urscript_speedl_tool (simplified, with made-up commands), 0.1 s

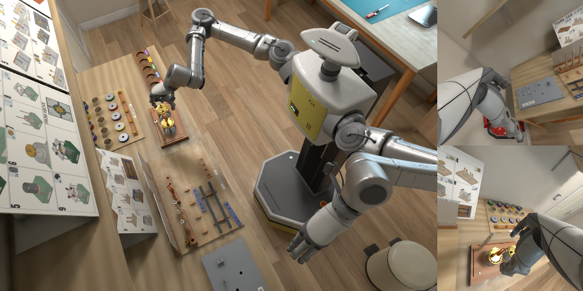R -326 961 796, 0 100 1, -96 0 27, 43, tips 12 12 134, 16 95 135, 7 47 80, -11 43 71. L 175 776 178, 0 100 0, 77 0 64, 104, tips 9 10 133, 25 -112 135, 6 -113 136, -11 -113 131. Base. Camera 2061, -7 85 52, 100 8 0

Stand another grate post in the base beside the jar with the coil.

right: speedl(in_tool([0.213, -0.092, -0.016, 0.04, -0.02, -0.58]), a=5)
right: rq_move(181)
right: set_thumb([0.005, 0.032, 0.000])
right: set_index([0.000, -0.033, -0.001])
right: set_middle([0.000, 0.000, 0.000])
right: set_ring([0.000, 0.000, 0.000])
left: speedl(in_tool([0.000, 0.000, 0.000, 0.00, 0.00, 0.00]), a=5)
left: rq_move(0)
left: set_thumb([0.000, 0.000, 0.000])
left: set_index([0.000, 0.000, 0.000])
left: set_middle([0.000, 0.000, 0.000])
left: set_ring([0.000, 0.000, 0.000])
set_base([0.000, 0.000, 0.00])
